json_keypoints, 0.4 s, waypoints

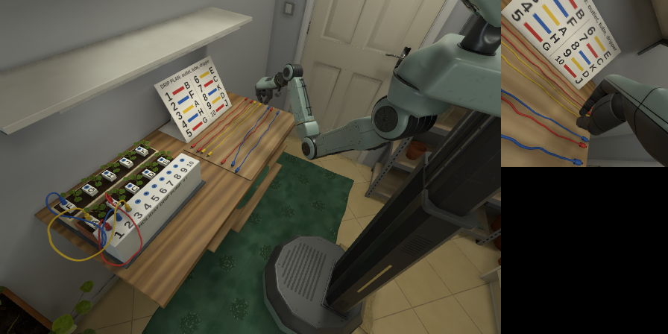R 631 -394 940, 7 -27 -96, 99 -7 9, 0, tips 20 44 148, 22 67 150, 8 52 89, -13 48 80. Base. Camera 206 675 1613, 27 -64 -72, -88 -47 9
{"arm": {"points": [622.7, -362.5, 1055.9, 620.7, -393.6, 939.5, 640.5, -395.0, 941.3], "thumb": [19.6, 44.5, 148.4], "index": [21.9, 67.4, 150.0], "middle": [8.3, 52.3, 89.2], "ring": [-13.2, 48.4, 80.2]}, "base": [0.0, 0.0, 0.000]}

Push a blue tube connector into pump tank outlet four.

{"arm": {"points": [636.6, -436.8, 1005.7, 636.7, -510.4, 910.5, 656.6, -510.4, 912.6], "index": [21.6, 67.7, 149.6], "middle": [8.3, 52.5, 90.0], "ring": [-13.2, 48.4, 80.0]}}
